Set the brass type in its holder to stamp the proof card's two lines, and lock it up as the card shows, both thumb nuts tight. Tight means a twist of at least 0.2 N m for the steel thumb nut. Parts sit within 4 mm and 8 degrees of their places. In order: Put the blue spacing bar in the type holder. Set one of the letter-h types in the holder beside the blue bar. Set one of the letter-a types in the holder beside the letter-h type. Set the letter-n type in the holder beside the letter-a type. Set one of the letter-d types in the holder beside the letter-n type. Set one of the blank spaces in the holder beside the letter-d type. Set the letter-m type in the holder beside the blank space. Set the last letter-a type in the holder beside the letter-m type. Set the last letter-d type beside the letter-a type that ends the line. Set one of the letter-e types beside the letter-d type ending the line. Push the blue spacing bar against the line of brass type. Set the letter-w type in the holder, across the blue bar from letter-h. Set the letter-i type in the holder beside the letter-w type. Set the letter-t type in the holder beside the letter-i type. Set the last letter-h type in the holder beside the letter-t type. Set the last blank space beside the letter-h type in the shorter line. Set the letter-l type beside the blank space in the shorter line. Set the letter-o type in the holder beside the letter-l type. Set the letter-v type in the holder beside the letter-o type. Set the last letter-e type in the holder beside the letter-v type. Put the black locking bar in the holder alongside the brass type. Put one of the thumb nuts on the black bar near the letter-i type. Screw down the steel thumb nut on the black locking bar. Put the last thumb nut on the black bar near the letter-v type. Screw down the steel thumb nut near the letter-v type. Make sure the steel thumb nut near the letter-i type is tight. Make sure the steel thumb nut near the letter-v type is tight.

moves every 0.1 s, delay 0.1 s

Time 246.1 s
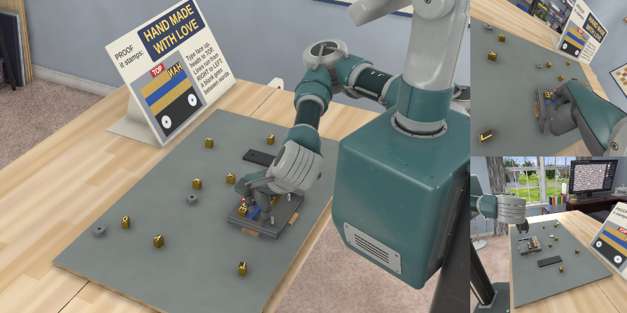C535 R510701482498600501458498591016t515525625i516569625m506544574r490541566l478539560e550643538

R485501449500536500500e441480439
R486503451500535500500e455491442
R489507462499528499500e472501458
R493510476499520499500e486509476
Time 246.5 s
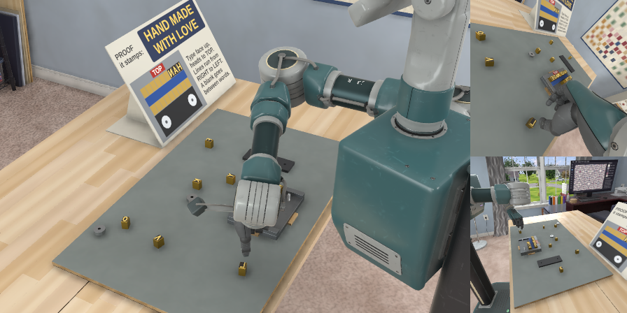C535 R504702464499600502501498600016t515525625i516569625m506544574r490541566l478539560e525636513

R497508490499511500500e495509490
Re499502498
hold
hold
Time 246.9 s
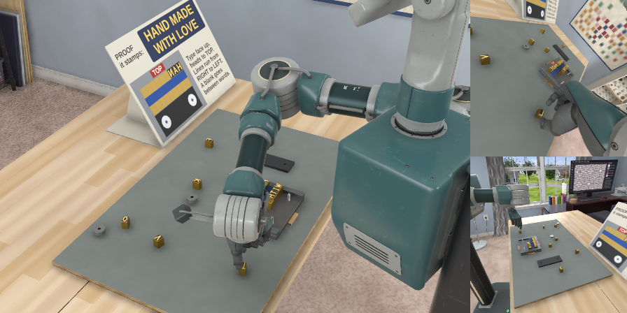C535 R502705458500600501520499598016t515525625i516569625m506544574r490541566l478539560e521639507

hold
hold
R501508501e502508503
R502515503e504516505
R502518503e504518504
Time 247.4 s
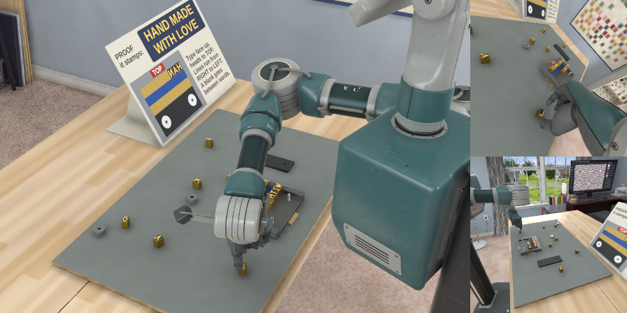C535 R502707458500600501520499598016t515525625i516569625m506544574r490541566l478539560e521639507

R502514501e503514502
R501509499
hold
hold
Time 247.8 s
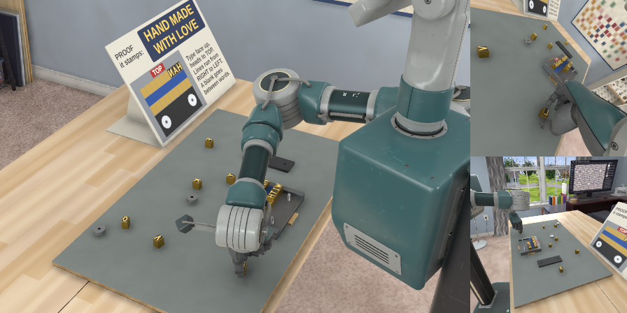C535 R503711459500600501520499598016t515525625i516569625m506544574r490541566l478539560e522645508

Rt500504500i500498500
Rt500506500i500492500
Ri500491500
Rt500505500i500495500
Rt500501500
